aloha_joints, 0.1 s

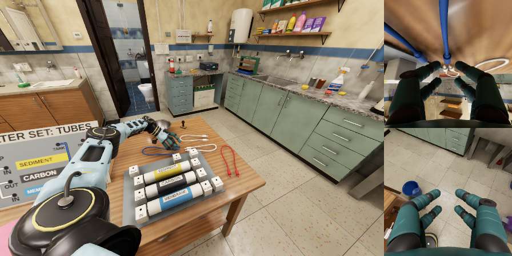R joints 47 62 -10 111 62 -96 113, 537 -378 313, 67 -1 -74, -1 -100 1, 26, tips 18 -21 131, 19 21 131, -19 21 131, -19 -20 131. L joints 71 66 -96 43 -26 71 -11, 535 484 39, 40 -63 -66, 84 54 -1, 25, tips 19 21 131, 19 -21 131, -19 -21 131, -19 21 131. Torso joints 651. Base. Head 37 34. Camera 121 57 570, 66 49 -57, 60 -80 0
[1.245, 1.149, -1.683, 0.744, -0.450, 1.232, -0.198, 0.23, 0.019, 0.021, 0.131, 0.019, -0.021, 0.131, -0.019, -0.021, 0.131, -0.019, 0.021, 0.131, 0.820, 1.083, -0.178, 1.934, 1.082, -1.674, 1.979, 0.23, 0.018, -0.021, 0.131, 0.019, 0.021, 0.131, -0.019, 0.021, 0.131, -0.019, -0.020, 0.131, 0.651, 0.000, 0.000, 0.000, 0.644, 0.601]

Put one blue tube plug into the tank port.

[1.209, 1.114, -1.677, 0.702, -0.431, 1.221, -0.224, 0.23, 0.019, 0.021, 0.131, 0.019, -0.021, 0.131, -0.019, -0.021, 0.131, -0.019, 0.021, 0.131, 0.820, 1.083, -0.178, 1.934, 1.082, -1.673, 1.979, 0.23, 0.018, -0.021, 0.131, 0.019, 0.021, 0.131, -0.019, 0.020, 0.131, -0.019, -0.021, 0.131, 0.651, 0.000, 0.000, 0.000, 0.642, 0.602]
